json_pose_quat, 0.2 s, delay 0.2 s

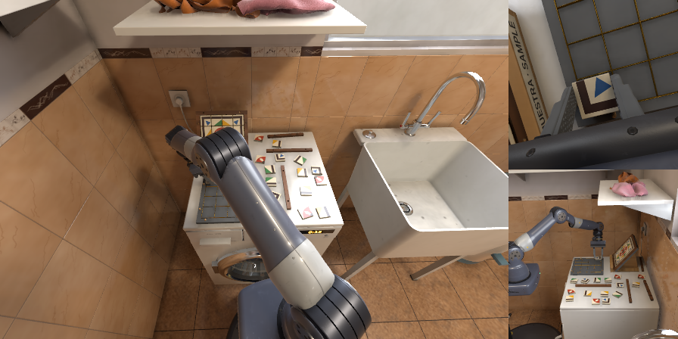R 584 256 49, -3 -37 -93, -100 7 0, 44. Base. Camera 20 146 711, 66 -7 -75, -11 -99 0
{"arm": {"position": [0.584, 0.256, 0.049], "rotation": [0.140, 0.669, -0.718, 0.128], "gripper": 0.044}, "base": [0.000, 0.000, 0.000]}

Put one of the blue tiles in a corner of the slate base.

{"arm": {"position": [0.581, 0.256, 0.036], "gripper": 0.039}}
